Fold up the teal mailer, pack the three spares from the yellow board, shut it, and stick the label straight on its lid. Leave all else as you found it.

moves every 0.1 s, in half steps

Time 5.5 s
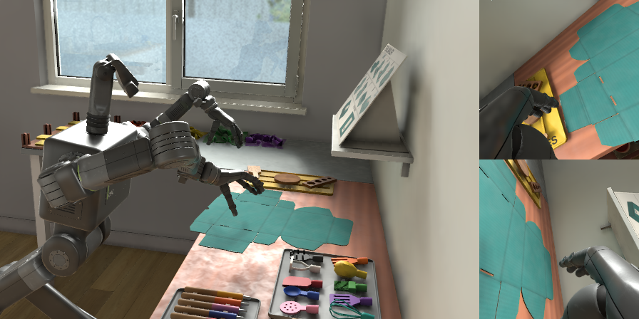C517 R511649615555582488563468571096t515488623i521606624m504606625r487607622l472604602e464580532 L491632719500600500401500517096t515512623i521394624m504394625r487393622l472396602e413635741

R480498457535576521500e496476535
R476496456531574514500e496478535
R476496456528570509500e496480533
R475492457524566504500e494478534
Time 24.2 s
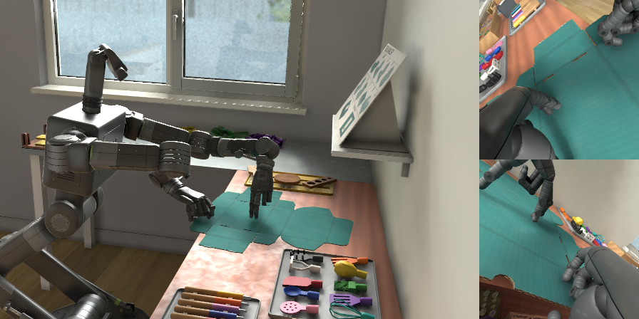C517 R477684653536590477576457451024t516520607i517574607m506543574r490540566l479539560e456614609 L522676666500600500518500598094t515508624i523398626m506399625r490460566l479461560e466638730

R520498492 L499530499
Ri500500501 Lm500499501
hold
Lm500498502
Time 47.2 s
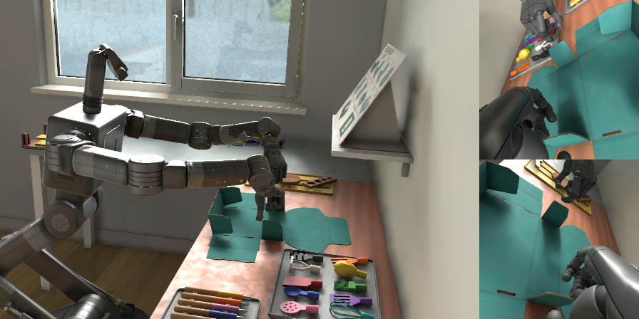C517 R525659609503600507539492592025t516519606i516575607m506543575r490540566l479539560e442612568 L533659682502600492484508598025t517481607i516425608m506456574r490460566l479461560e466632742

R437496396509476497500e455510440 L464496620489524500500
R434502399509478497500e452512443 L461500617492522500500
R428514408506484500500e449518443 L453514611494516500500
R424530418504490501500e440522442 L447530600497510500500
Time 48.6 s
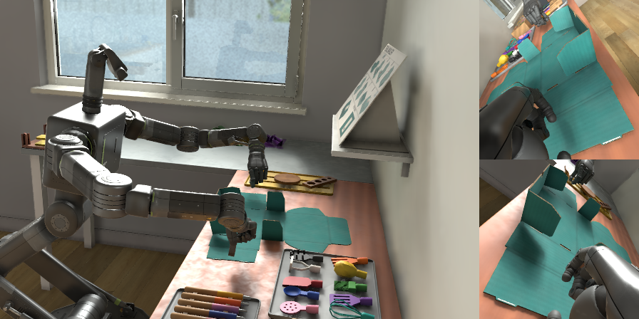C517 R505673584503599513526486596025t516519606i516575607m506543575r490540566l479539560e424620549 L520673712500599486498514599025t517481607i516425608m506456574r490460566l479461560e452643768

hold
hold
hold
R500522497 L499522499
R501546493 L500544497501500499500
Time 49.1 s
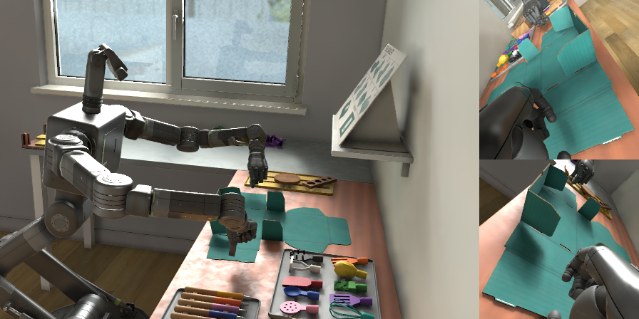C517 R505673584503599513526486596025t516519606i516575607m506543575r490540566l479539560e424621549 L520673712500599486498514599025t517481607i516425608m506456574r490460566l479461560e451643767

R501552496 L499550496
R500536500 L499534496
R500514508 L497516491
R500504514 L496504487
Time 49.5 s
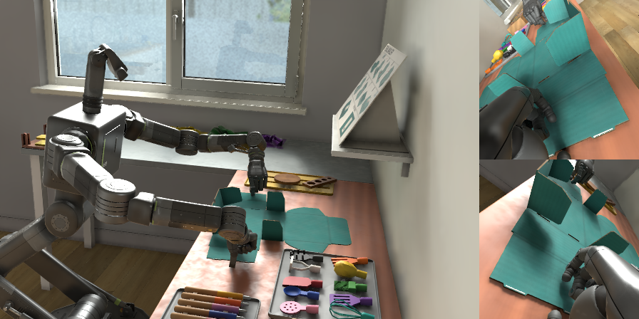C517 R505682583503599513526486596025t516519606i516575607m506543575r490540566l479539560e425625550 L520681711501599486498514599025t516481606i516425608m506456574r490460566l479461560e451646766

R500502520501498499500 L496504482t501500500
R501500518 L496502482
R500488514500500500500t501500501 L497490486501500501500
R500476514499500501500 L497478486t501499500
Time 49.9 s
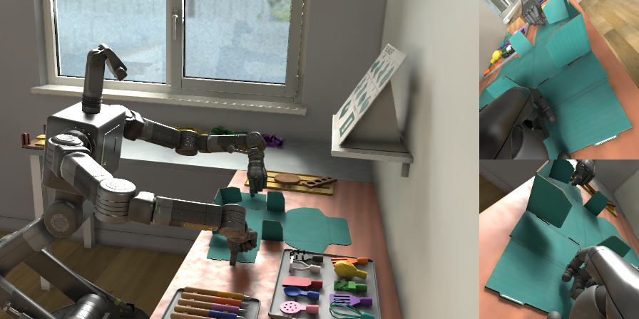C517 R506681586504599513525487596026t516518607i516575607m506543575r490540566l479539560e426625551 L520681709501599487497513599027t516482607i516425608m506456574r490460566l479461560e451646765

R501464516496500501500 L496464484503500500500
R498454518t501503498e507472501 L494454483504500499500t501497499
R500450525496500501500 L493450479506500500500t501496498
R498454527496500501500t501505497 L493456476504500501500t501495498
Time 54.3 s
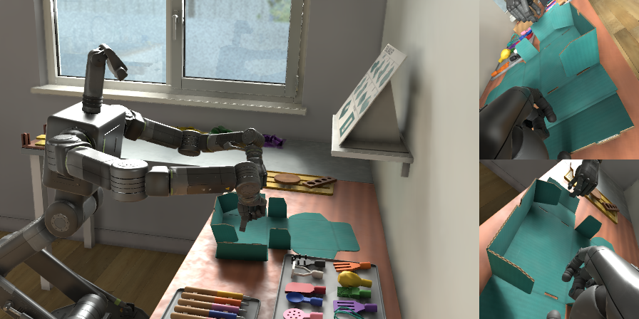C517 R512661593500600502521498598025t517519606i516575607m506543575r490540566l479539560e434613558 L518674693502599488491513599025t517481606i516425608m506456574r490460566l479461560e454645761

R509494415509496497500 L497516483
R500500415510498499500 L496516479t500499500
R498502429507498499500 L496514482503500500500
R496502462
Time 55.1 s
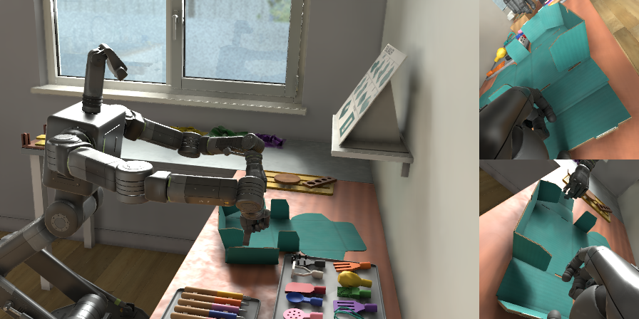C517 R513661576502600508518491598025t517519607i516575607m506543575r490540566l479539560e436615560 L518677689501599488491512599025t517481606i516425608m506456574r490460566l479461560e455646759

R507502496500498500500 L499498501t499500500
R517506492500496500500 L499498504499498499500
R521510490497494500500 L499498507
R513508496497496500500 L499498507499498501500
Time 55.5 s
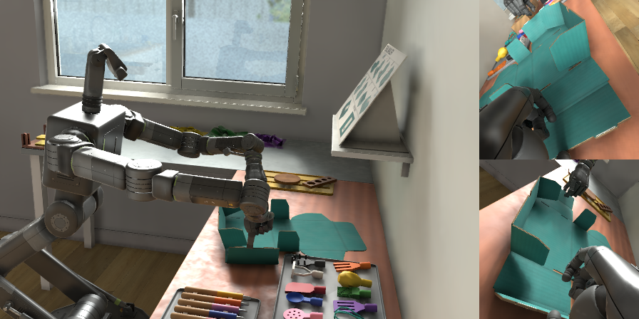C517 R516662574501600508516491598024t517519607i516575607m506543575r490540566l479539560e443615569 L518678689502599488490512599025t516481606i516425608m506456574r490460566l479461560e454647760

L497496506499498501500
L496496504
hold
L499498501
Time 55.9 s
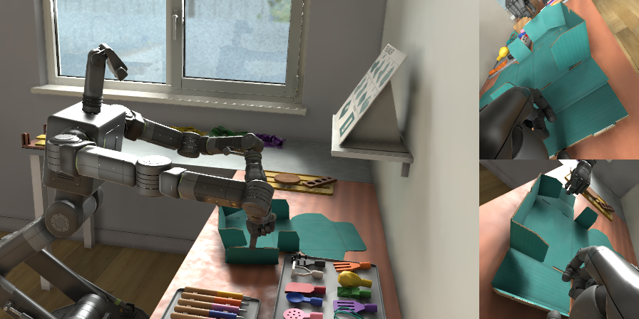C517 R517663574501600508515492599024t517519607i516575607m506543575r490540566l479539560e446615575 L518677690501599487489513599025t516481606i516425608m506456574r490460566l479461560e454647760

hold
hold
hold
R499512499499502493500 L497498503500498500500
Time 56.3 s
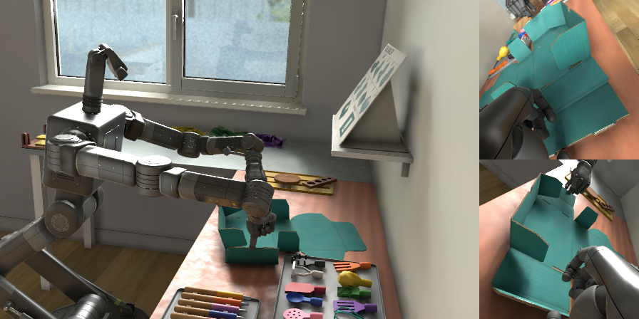C517 R517663574501600508515492599024t517519607i516575607m506543575r490540566l479539560e446615575 L518677690501599487489513599025t516481606i516425608m506456574r490460566l479461560e454647760

R499526496494502486500 L497498506499496499500
R499536496493502482500 L497498508
R497540508493502487500 L496496510499496499500
R498546521493502496500e485514482 L497496511500494500500
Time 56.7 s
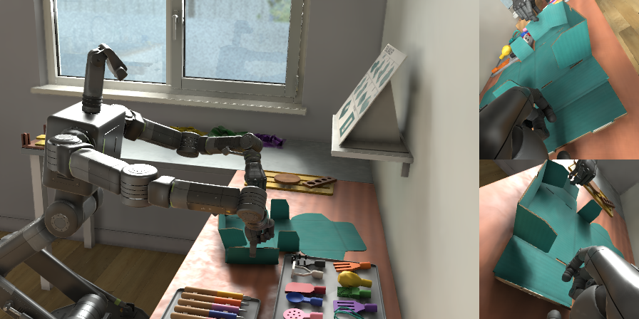C517 R518668573510599504516495599024t517519607i516575607m506543575r490540566l479539560e438618562 L518677691502599487487513598025t516481606i516425608m506456574r490460566l479461560e453647762

R497550531492500500500 L497498514500494500500
R497544531493500501500 L498498516500494500500
R491528534496504499500 L504498524499500499500
R486510540499506499500 L511498531499504499500
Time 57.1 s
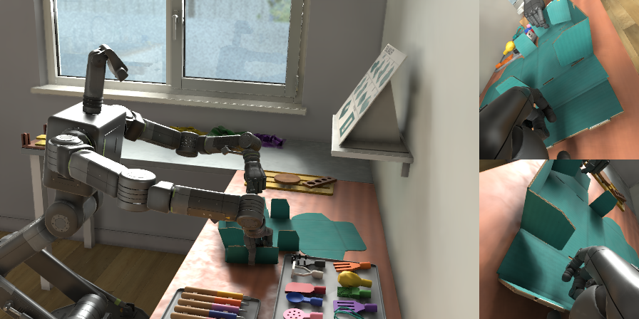C517 R518678578510600499516500599025t517519607i516575607m506543575r490540566l479539560e436621560 L518677694503599487484513598025t516481606i516425608m506456574r490460566l479461560e452648764

R483500542500508500500 L518500538500508500500
R483498545500508500500 L520500540500508500500
R484498544500510500500 L518502541500510500500
R483498542500508500500t501500499 L517500540500510500500
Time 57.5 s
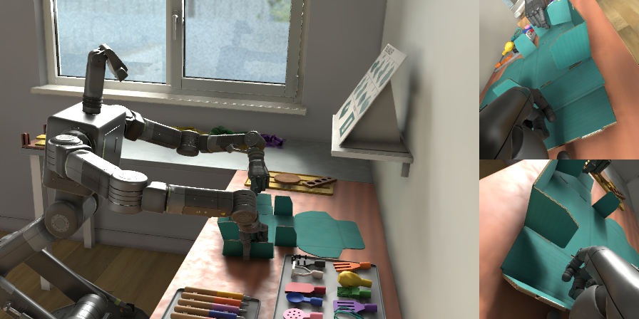C517 R515679587510599497522500597025t517519607i516575607m506543575r490540566l479539560e432620556 L522678702502599486489514598025t516481606i516425608m506456574r490460566l479461560e453646764

R483498542501508499500 L518498541500508500500
R483498542501508499500e490490490 L520500540500508500500
R483498542500510500500t499500500 L520500540500508500500
R484498541500508500500t499500500 L518500538500508500500
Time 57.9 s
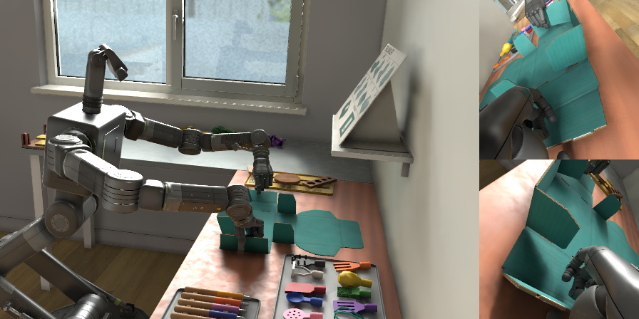C517 R512678596510599497528500596025t517519606i516575607m506543575r490540566l479539560e429618553 L526678710501599486495514599025t516481606i516425608m506456574r490460566l479461560e455644762

R490498527500506500500 L508500526500506500500
L501498510
hold
R497498500t501500500
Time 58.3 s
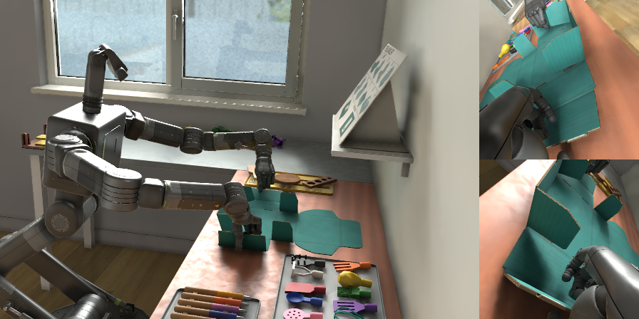C517 R510678599510599497531500595025t516519606i516575607m506543575r490540566l479539560e429618553 L527678713500599486498514599025t516481606i516425608m506456574r490460566l479461560e456642761

hold
R501498501500500503500 L504502499500502500500
R508500506503500509500 L517508494500504500500
R513502510503500514500 L527512490501508499500
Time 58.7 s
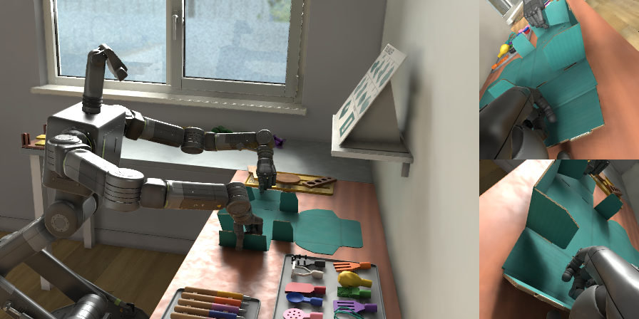C517 R511679600506600498531500595025t517519606i516575607m506543575r490540566l479539560e430618554 L529680712500599486500514599025t516481606i516425608m506456574r490460566l479461560e457642759

R514502511503502514500 L531512489503510500500
R511500509501502513500 L523508486
L507504479500504500500
L496502473
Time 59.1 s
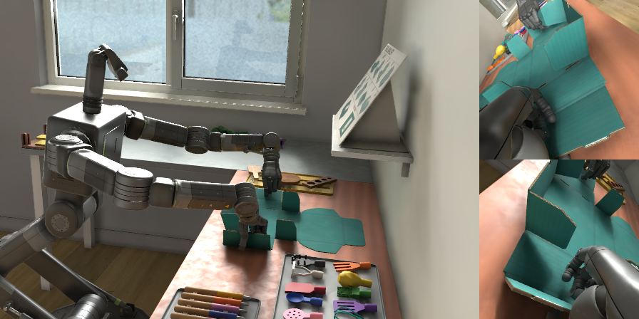C517 R513679601499600499532501595025t518519606i516575607m506543575r490540566l479539560e435619559 L534681710499599486504514599025t516481607i516426607m506456574r490460566l479461560e462638749

Rt501500500 L492500472
L492494474503500500500t501500500
L493482482
L494474480504500499500
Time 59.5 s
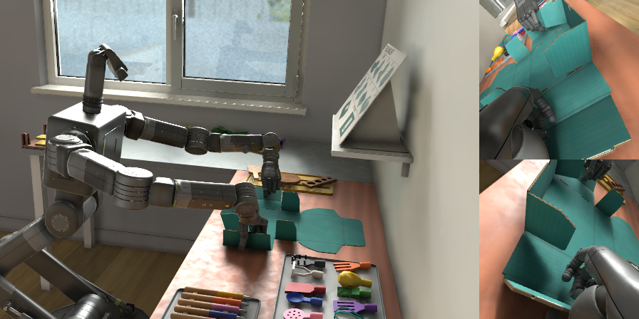C517 R513679601499600499532502595025t518519606i516575607m506543575r490540566l479539560e435619559 L533680705499599488504512599025t517481607i516425608m506456574r490460566l479461560e462639749

L493474473507500499500
L490484465513500499500e506486492
Rt501499501 L490494459517500500500e507488484
R497504503 L490502459518500499500e509492480
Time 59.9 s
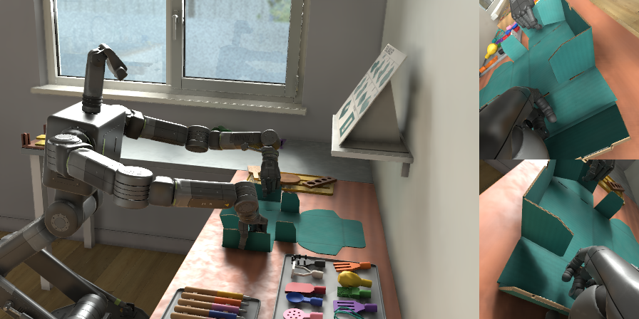C517 R513678601499600499532501595025t519519606i516575607m506543575r490540566l479539560e435618559 L532677700500600495504505600025t517481607i516425608m506456574r490460566l479461560e463637748

R497508506496500501500 L493506465516500499500
R500508508493500501500 L494506472513500499500
R499508510491498503500 L493510473511500500500
R499508507t501501499 L494514475510500501500
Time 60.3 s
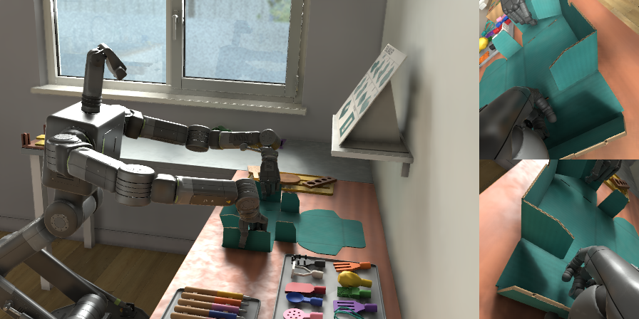C517 R513678602498600494531506595026t519518607i516575607m506543575r490540566l479539560e436617561 L531677696501600505503495600025t517481607i516425608m506456574r490460566l479461560e464636745

R499508504497500500500 L494516480
Rt500502499 Lt500499499
hold
R499500501500500500500 Lt500499499
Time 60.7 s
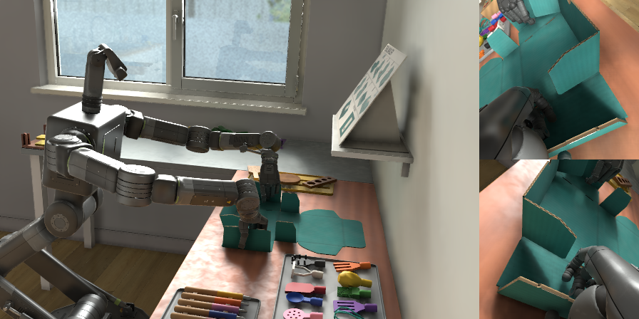C517 R513679602498600494531507595025t519519606i516575607m506543575r490540566l479539560e437617561 L530678693500600507504493600025t517481606i516425608m506456574r490460566l479461560e465636744

Rt499501499
hold
Rl499500500
R501496504500498500500t499501500 L496502493503502500500
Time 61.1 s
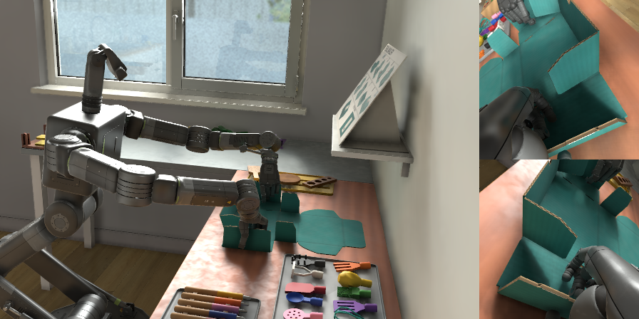C517 R513679602498600493531507595025t519519606i516575607m506543575r490540566l479539560e437618561 L530678694500600507503493600025t518480606i516425608m506456574r490460566l479461560e465636744

R504486510497494500500 L492498486
R506478517493492501500t500501500 L489492480506502500500
R504474521490492501500l501500500 L487488479508502500500
R501472524487494504500 L487480479511502500500t501499500
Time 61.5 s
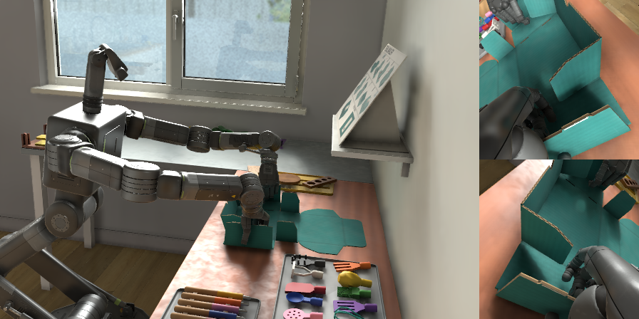C517 R514676604497599488526512596027t519517607i516575607m506543575r490540566l479539560e439616564 L529677691501599512505488599026t517482606i516425608m506456574r490460566l479461560e465635743

R497470525484498504500 L486474480513502499500t502499500
R491468531484500504500 L483470480516500499500
R488466537483500503500t501505497e515462524 L482466479518500499500t502496498
R488462542484500504500e518462530 L479464473518500499500t502495497
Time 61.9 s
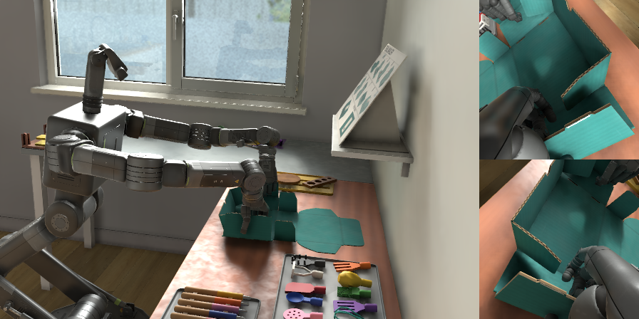C517 R513671608494597477525524594028t518516608i516575607m506543575r490540566l479540560e441610567 L527671689501597524505476597029t518485608i516425608m506456574r490460566l479460560e466632741

R488462548484500504500t500506496l500499499e520464534 L475462466516500499500l500501499
R488466554487502504500e517468534 L472464460514500500500t502493496
R491472559489502503500t501507496 L473468456514500500500
R493480561490502504500 L475476452511498500500t502492496
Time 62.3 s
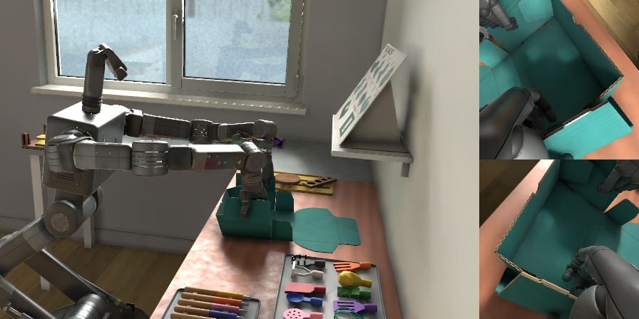C517 R512664615492595468524533591026t517518606i516575607m506543575r490540566l479540559e444602573 L523665684502594533506466594028t518484607i516425608m506456574r490460566l479461559e468627737

R493490558491502503500t502506497l500499501 L476484450508498500500t503493496l501501500
R494498554494502503500t503504497 L479494450506498500500t503493496
R495502547t503503498 L480500452t502494496l501501501
R496502516507502499500l500498502 L487504482492498500500
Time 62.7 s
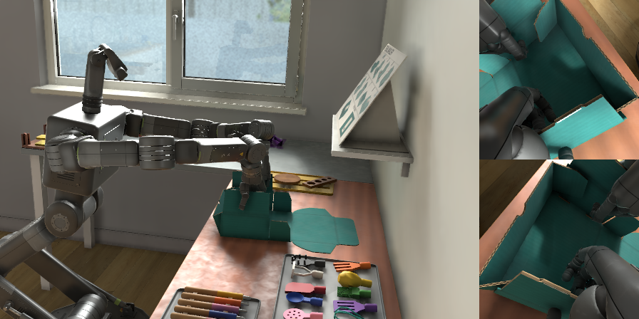C517 R511662625491593464523537590022t519522605i516575607m506543575r490540566l479540559e447601580 L520662675502592538505462592021t521477604i516425608m506456574r490460566l479461559e469625730

R490500473521502493500t502501499 L498502527479498501500l500501501
R486502446531502492500t502500500 L505504559466498503500t500500499l500501502e485528579
R483510441537502492500e452534415 L505508562460498503500
R488516448540502492500t501499501 L505508554460498503500t500501500
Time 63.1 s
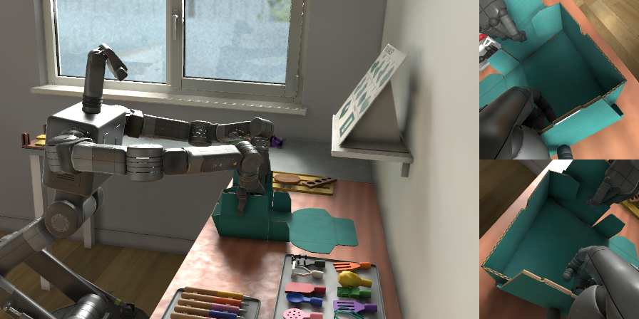C517 R510661617496598483524517595023t520521605i516575607m506543575r490540566l479539559e442604568 L520663683501598518506482598020t521476603i516425608m506456574r490460566l479461560e466630742

R488520453538502490500t501499501l500499502 L507508547460498503500t499502501
R489522460538504490500t501499500 L507508541462498501500t499503501
R492518463538504490500t500499500 L505508540462498501500t499503502
R493488470528502492500t500499500 L503484531472498503500t499503502
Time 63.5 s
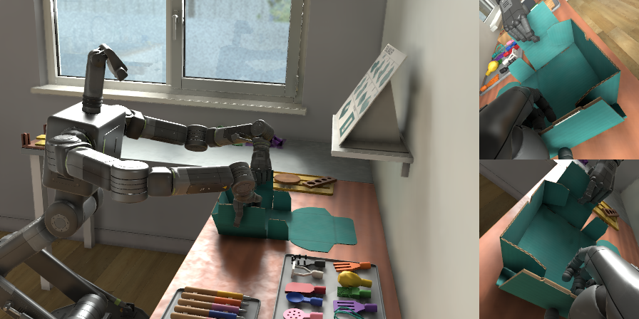C517 R509665611501600508525492596024t521520605i516575607m506543575r490540566l479539561e433613557 L522665690500600492506508600023t520479605i516425608m506456574r490460566l479461560e462637752

R494448477517502494500 L501448521484498501500t499503501
R496414487506502497500t500499501e490466493 L500416511
R494408491t499499501l501499499e497456500 L500406508t499502500
R497430494 L499430507l500501499
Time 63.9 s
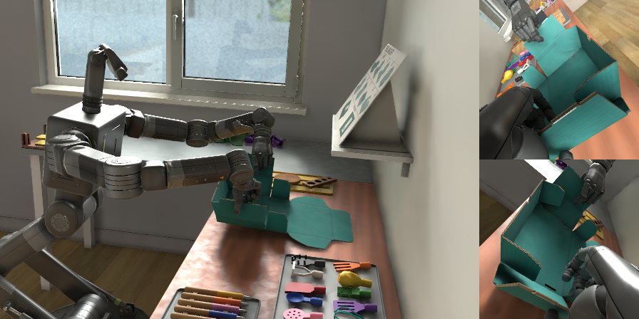C517 R508650608503599512525487596025t520519606i516575607m506543575r490540566l479538561e430610554 L522650693500599488505512599026t519482606i516425608m506456574r490460566l479462561e462632754

R497464497t497500500l500500499 L497464503
Rt497500500 Ll500500499
Lt499499500
Ll500499500
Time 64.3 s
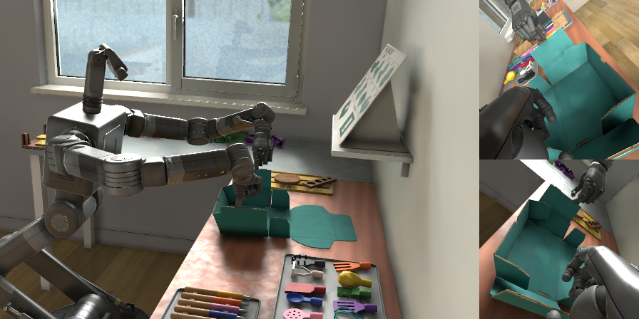C517 R508648608503599512526487596025t517519606i516575607m506543575r490540566l479538560e430608555 L522648693499599488505512599025t518481606i516425608m506456574r490460566l479462560e463630753

Lt499499500
Lt499500500
Lt500502506i500496508m500500507
Lt501510514i501485515m499492527
Lt498521517i503474515m499467545
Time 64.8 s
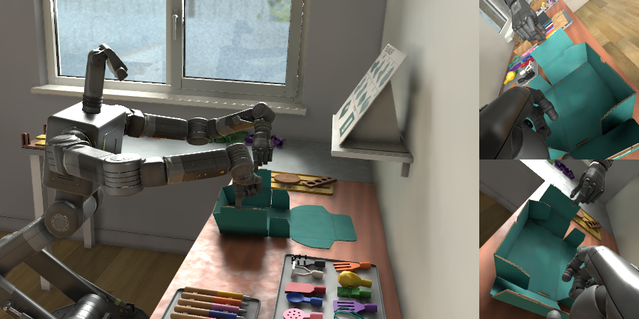C517 R508647608503599512526487596025t517519606i516575607m506543575r490540566l479538560e430608554 L522648693499599488505512599037t518487616i516415620m505455591r490460566l479461560e463630754

Lt495527511i507474508m500444543
Lt499520504i505484501m501450524
Lt500512499i504498501m501472506
Lt501504499i502500500m501485499
